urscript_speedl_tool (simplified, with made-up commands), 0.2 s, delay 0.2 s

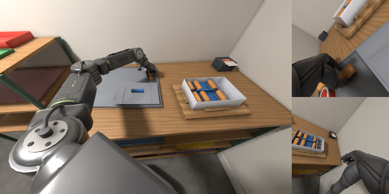R 453 79 41, 0 100 0, 54 0 84, 81, tips 13 -10 103, 18 89 104, 3 90 105, -11 90 102, -24 88 86. L 36 436 597, -2 99 14, -99 0 -16, 14, tips 13 -21 105, 13 -57 106, 6 -37 61, -9 -34 54, -18 -33 49. Base. Head 33 48. Camera 468, 0 75 66, 100 0 0

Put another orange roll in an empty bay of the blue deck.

right: speedl(in_tool([0.000, 0.000, 0.000, 0.00, 0.00, 0.00]), a=5)
right: rq_move(0)
right: set_thumb([0.000, 0.000, 0.000])
right: set_index([0.000, 0.000, 0.000])
right: set_middle([0.000, 0.000, 0.000])
right: set_ring([0.000, 0.000, 0.000])
right: set_little([0.000, 0.000, 0.000])
left: speedl(in_tool([0.030, -0.051, -0.160, 0.00, 0.00, 0.02]), a=5)
left: rq_move(255)
left: set_thumb([0.000, 0.000, 0.000])
left: set_index([0.000, 0.000, 0.000])
left: set_middle([0.000, 0.000, -0.008])
left: set_ring([0.000, 0.000, -0.005])
left: set_little([0.000, 0.000, -0.007])
set_base([0.000, 0.000, 0.00])
set_head([0.00, 0.00])
